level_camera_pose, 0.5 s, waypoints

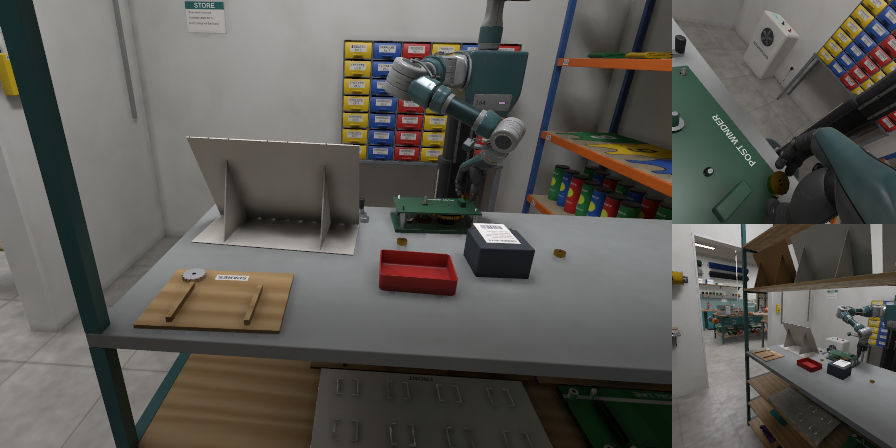R 400 374 1123, -1 100 -1, -29 1 96, 34, tips 15 22 124, 24 72 125, 6 71 125, -10 40 66, -22 39 59. Base. Camera 455, 1 39 92, 100 -2 0
R600593531499600499471501596034t500500500i500500500m500500500r500500500l500500500 B500500500

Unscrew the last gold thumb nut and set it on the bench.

R600593531499600499572501570034t500499500i500500499
